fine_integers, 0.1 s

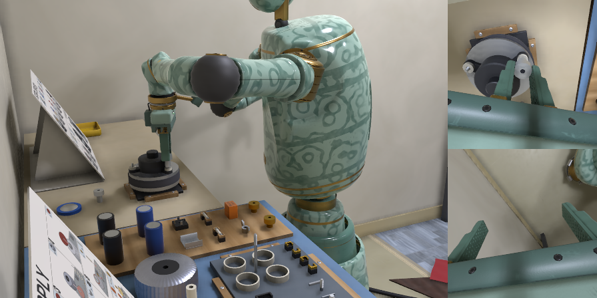R 35 -523 752, -2 -1 -100, 0 100 -1, 110. L 424 230 929, 0 0 -100, 1 100 0, 23. Base. Camera 269 1375 1328, 1 -95 -32, -100 0 -3
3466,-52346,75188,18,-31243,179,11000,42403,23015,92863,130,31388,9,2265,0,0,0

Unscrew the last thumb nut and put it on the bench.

3419,-52319,75228,18,-31247,182,11000,42257,23095,92807,-7786,30505,30,0,0,-15,-4
